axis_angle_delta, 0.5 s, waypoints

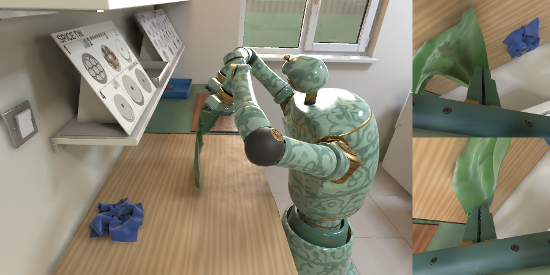R 534 -92 279, 49 0 -87, 60 73 33, 2. L 533 105 279, 48 -1 -87, 60 73 32, 2. Base. Camera 513 913 676, 2 -88 -47, -100 -3 2

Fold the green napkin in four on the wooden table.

right position: -1.8 -0.2 0.0; rotation: 0.46 0.08 -0.89 19.8; gripper: 0.3
left position: -1.8 0.1 0.0; rotation: 0.46 0.08 -0.88 20.3; gripper: 0.3
base: 0.0 0.0 0.0
